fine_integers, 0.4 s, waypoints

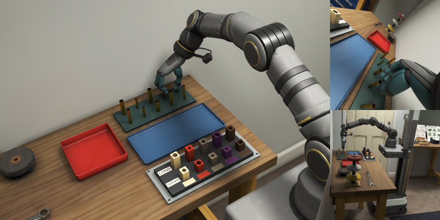R 607 67 897, 0 0 -100, 24 97 0, 20, tips 13 24 104, 19 57 105, 6 56 105. Base. Camera -251 511 1673, 67 -33 -67, -50 -86 -8
60712,6718,89660,-3718,-31191,-10,1976,1288,2409,10407,1938,5706,10507,555,5583,10466,0,0,0

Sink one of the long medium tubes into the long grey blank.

60755,6687,88573,-3722,-31191,-17,1505,1285,2852,10338,1956,5388,10457,554,5292,10440,-18,-2,-1
